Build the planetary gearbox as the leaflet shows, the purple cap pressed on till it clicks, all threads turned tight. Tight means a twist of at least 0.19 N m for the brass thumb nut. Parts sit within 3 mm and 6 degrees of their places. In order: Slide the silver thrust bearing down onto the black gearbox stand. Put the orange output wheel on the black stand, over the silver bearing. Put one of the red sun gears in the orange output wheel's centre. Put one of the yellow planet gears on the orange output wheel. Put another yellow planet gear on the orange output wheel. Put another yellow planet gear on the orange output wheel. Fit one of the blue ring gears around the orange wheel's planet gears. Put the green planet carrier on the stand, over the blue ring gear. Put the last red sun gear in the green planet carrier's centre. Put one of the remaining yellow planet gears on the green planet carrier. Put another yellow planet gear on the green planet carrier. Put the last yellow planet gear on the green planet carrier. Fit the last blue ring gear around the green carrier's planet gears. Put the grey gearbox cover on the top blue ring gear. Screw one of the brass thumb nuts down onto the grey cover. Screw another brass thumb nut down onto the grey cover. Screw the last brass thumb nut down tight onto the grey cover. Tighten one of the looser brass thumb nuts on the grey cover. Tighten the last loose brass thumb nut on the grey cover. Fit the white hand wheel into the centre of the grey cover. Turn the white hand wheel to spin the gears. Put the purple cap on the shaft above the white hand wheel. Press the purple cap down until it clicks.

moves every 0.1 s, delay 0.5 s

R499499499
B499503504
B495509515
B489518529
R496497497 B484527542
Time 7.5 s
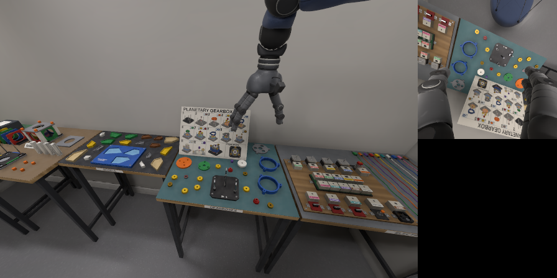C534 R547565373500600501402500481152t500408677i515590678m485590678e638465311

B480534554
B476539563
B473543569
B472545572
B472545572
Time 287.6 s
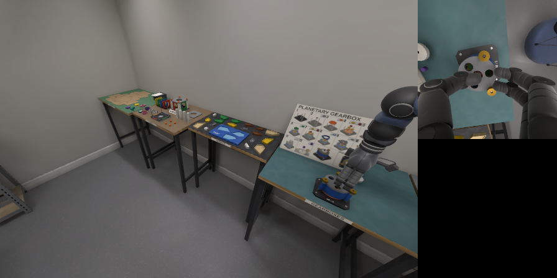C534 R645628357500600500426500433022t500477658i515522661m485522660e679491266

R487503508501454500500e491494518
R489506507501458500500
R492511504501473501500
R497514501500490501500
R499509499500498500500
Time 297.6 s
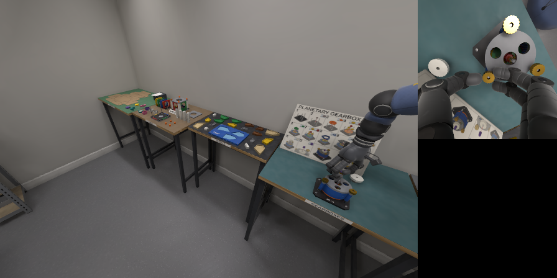C534 R657635374500600500401500485017t500480658i515519660m485519660e674489282

R500499499500502500500t500524485i500481488m500481488
R500499498500513500500t500523485
R500499498500526499500t500524485i500479487m500479488
R499499498500535499500m500478487
R499499498500538500500
R499500499500538500500m500477486e510517497
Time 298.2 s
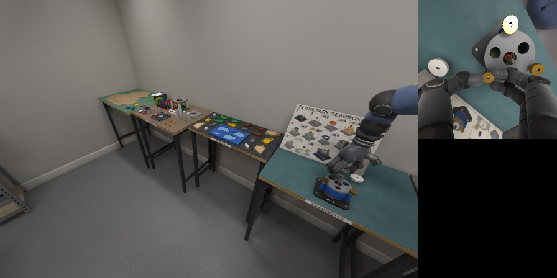C534 R657635374500600500401500485012t500481658i515516661m485516660e674490282

R499500500500538500500
R499500500500536500500
R500500500500533500500t500522485m500475484
R500500500500529500500
R500500500499524500500
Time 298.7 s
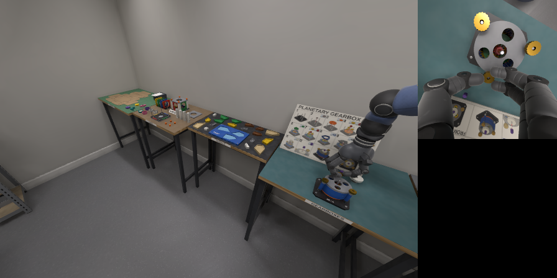C534 R657635374500600500408500538011t500483658i515514661m485518661e678495280

R501500501499515500500i500485489e502506504
hold
Ri500487491m500473483
hold
Rt500517490i500490494m500479488
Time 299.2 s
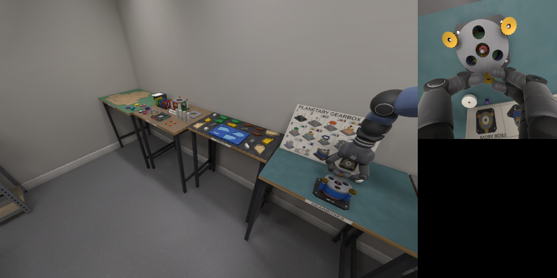C534 R657635374500600501444499583010t500483658i515511659m485520662e682502277

Rt500506497i500497498m500492497
Rt500499500i500501500m500501500
Rt500498500i500502500m500502500
R501499501500501500500t500496500i500504500m500504500
Rt500495500i500506501m500505500
Rt500488500i500520501m500511499
Rt500484502i500530502m500514501
R501498501t500487502i500531502m500510499
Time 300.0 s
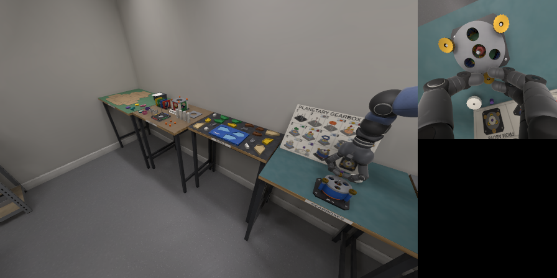C534 R657635374500600500451500587010t500482658i515510658m485520662e683503278

Ri500513501
R499496498i500500501
R500489499500499500500t500500499m500500499
R504482500500495500500i500496500
R517485503501484500500
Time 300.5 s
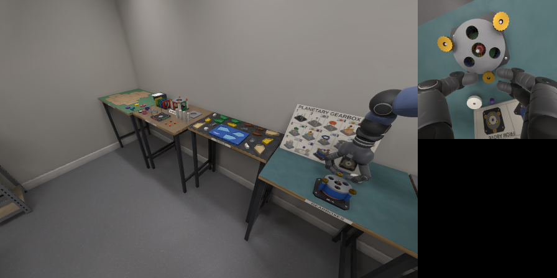C534 R657635374500600500452500588041t500468659i515531659m485532662e682503277

R530493506501473500500
R539504508500467500500i500499500
R541511509500465500500e493496515
R538516508501466499500
R533518506501470499500
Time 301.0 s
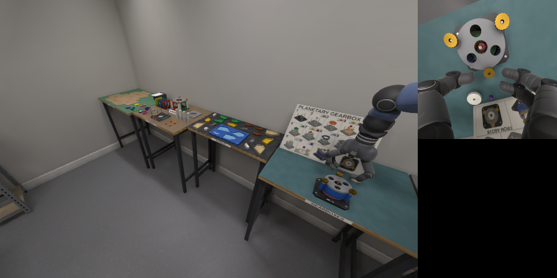C534 R659631374500600500446500584048t500464659i515536660m485534660e682500276

R527518504501475499500
R522516504501479499500
R518512503501484499500
R514508502501488500500
R506503500501494500500
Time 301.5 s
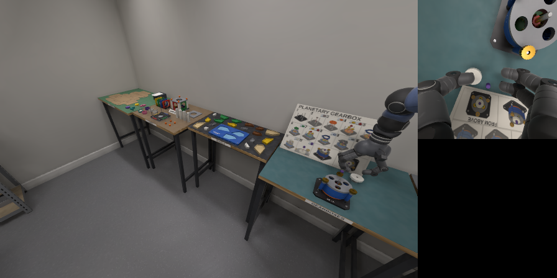C534 R680636379499600500407499537048t500464659i515535660m485534660e678496280

hold
hold
hold
R499502499
R498506499
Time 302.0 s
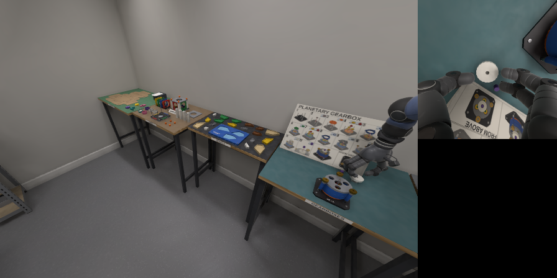C534 R691644382499600500400499506048t500464659i515535660m485534660e677498286

R498509499
R499508499
R499504499
R499500499
hold
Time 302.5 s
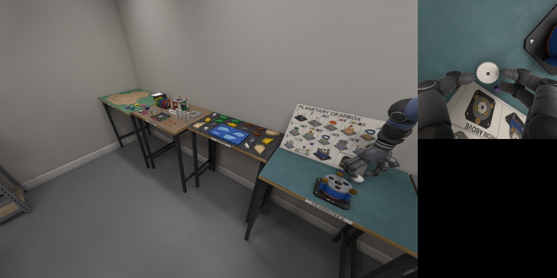C534 R691645382500600500400500506048t500464659i515535660m485534660e678499286

hold
Rt500504500i500495500m500495500
hold
Rt500504500i500495500m500495500
Rt500506500i500495500m500495500
Rt500501500i500499500m500495500
Rt500502499m500499499
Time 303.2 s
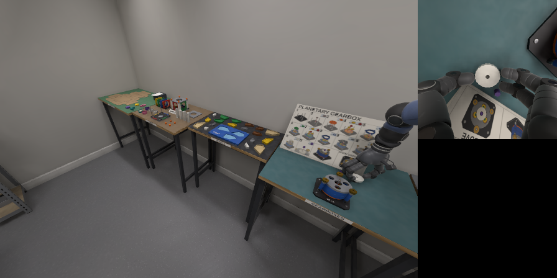C534 R690648382500600500400500506048t500464659i515535660m485534660e678502287

Rt500504498i500497499m500498499
hold
R499497499i500497499
R499495499
R496489497
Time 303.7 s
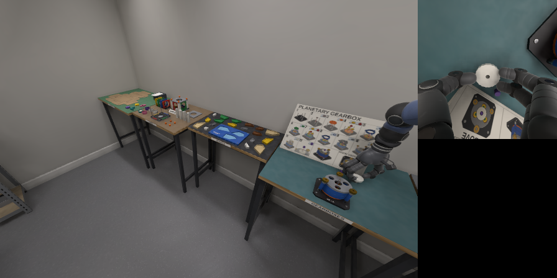C534 R690648382500600500400500506040t500467659i515530660m485529660e678501287

R490481495e495489499
R482473492e493483495
R473468488e494481489
R470468486500496500500m500497498e493481488
R472472487499489500500
R477478490499481500500t500505498i500496498
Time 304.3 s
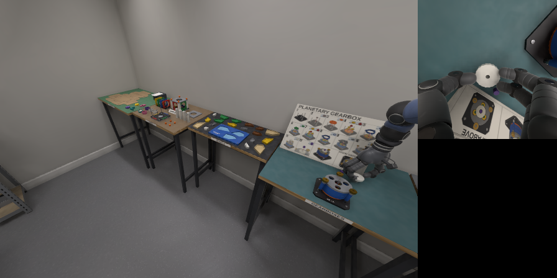C534 R689646381500600501400499506040t500468659i515531661m485530660e678500286

R484485494500473500500m500496499
R489489495500468501500
R491490495500466501500
R490490495500466500500
R490490495500466500500e486484507
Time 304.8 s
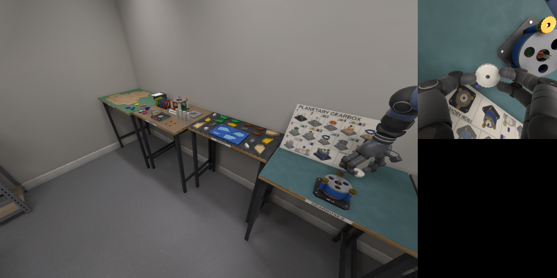C534 R676631375500600500400500494040t500468659i515531661m485530660e673487280

R490491495500466501500e486484507
R490493495500467501500
R490496494500467500500
R490497494500466500500
R490497495501467500500
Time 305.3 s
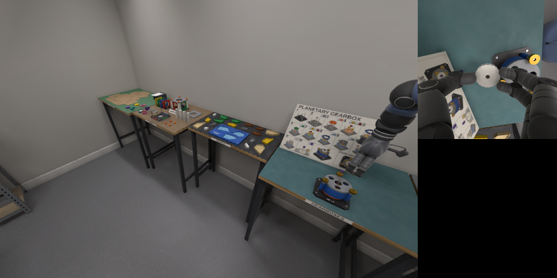C534 R670625373500600500422501437040t500468659i515531660m485530660e666477279

R490497495501467501500e497498501
R490496495500466501500e503503499
R490497495500466500500e502503500
R490498495500466500500e507507497
R490497495500467500500e505505498
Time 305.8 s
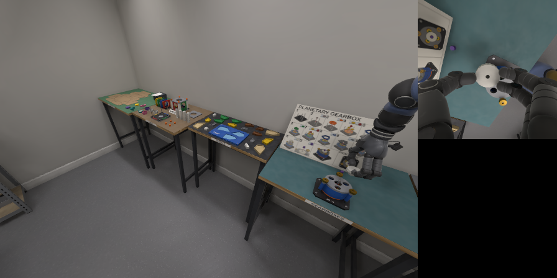C534 R665624370500600500476500403040t500468659i515531660m485530660e658468282

R490497495501466500500e500499501
R490497495500467500500e505504499
R490498495500467500500e505505499
R491499495500466501500e500501501
R490498495500466500500e506506498
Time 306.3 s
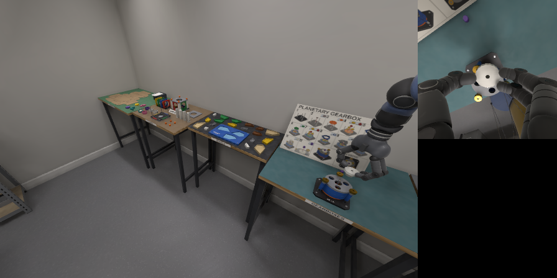C534 R660623368500600500540500408040t500468659i515531660m485530660e657467280

R489498495500467500500e506506498
R489498495500466501500e498498503
R490498495500466500500
R490500495501467500500
R490503495500468501500
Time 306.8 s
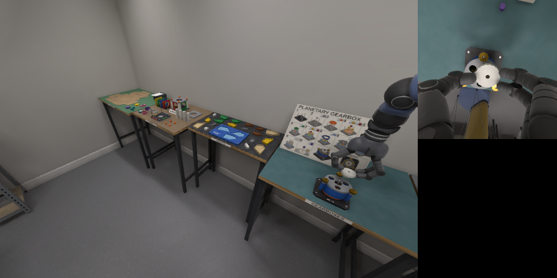C534 R655623366500600500587500451040t500468659i515531660m485530660e657466278

R493503496500476500500
R496501498500489500500
hold
hold
R500499499501500500500
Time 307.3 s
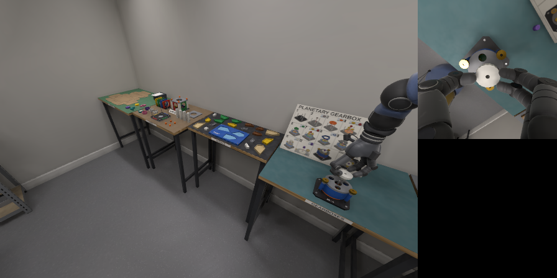C534 R649623364500600500599500513040t500468659i515531660m485530660e655464279

R500501499502500499500
R499504498501500499500
R499506498
R499508499
R500510499
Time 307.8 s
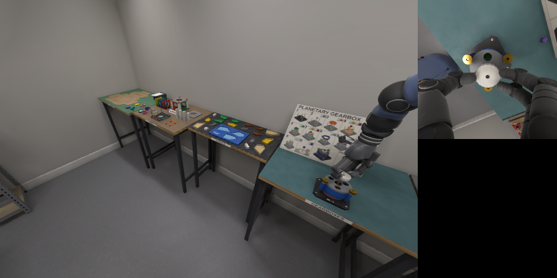C534 R648624363500600500596500529040t500468659i515531660m485530660e653462280

R499510499
R499508499
R499506499
R499505499501501500500
R499504500500510500500
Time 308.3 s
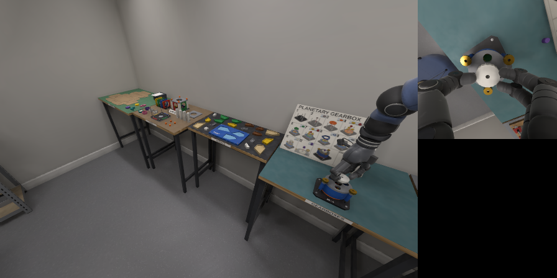C534 R648628363501600501596499529040t500468659i515531660m485530660e655464282

R500504500500520500500
R500503500500525499500
R500502499500526499500
R500502499500526500500t500504500i500498500m500497499e508510501
R500502499500526500500
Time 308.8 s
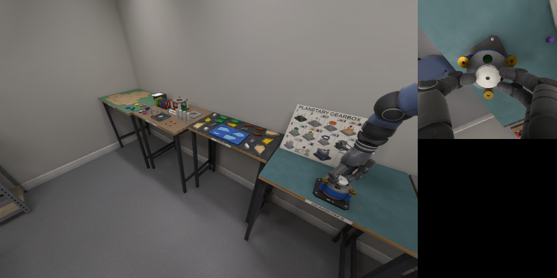C534 R648632364500600501596499526040t500468658i515531660m485530660e657467284

R500501499500526499500
R500502499500526499500
R500502499499525500500
R500501498499525500500
R499501499500526499500
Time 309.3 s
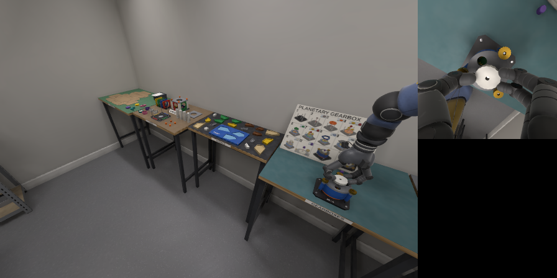C534 R648632364500600501598500481040t500467658i515530659m485530660e661471282

R499502499500526499500
R500501498499526499500
R500501498499528499500t500504500i500497499m500495498
R499501499499536499500e509513501
R499501499499544500500
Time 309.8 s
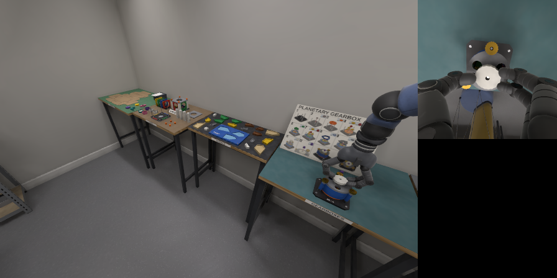C534 R648632364500600501578500438040t500468658i515530660m485530660e665475280

R499501499499548500500
R500500498499549499500e512517499
R499500499499549499500
R499500499499549500500
R499499499499549500500i500495498m500493498e512518498
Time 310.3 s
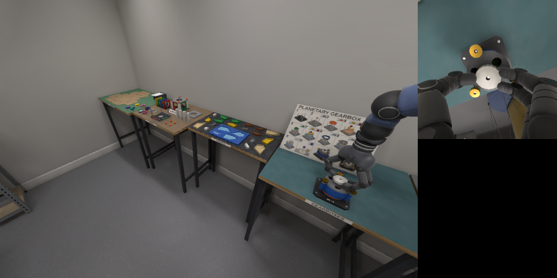C534 R648633364501600500531500405040t500468657i515531660m485531660e669479278

R499499499499548500500
R499499499499549500500
R499499499499549501500
R499499499499549501500e509517499
R499499500499549501500
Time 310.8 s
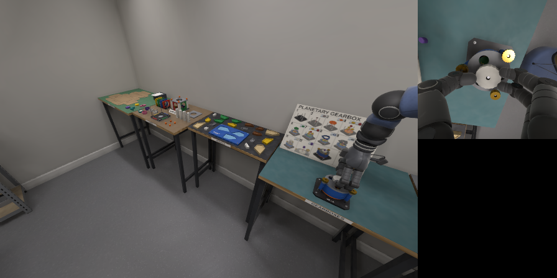C534 R649633364500600500443500418040t500468657i515531661m485531660e675488274

R499499499499549500500
R499499499499548500500
R499498499500547500500
R499498499500548500500e507514496
R499498499500548500500
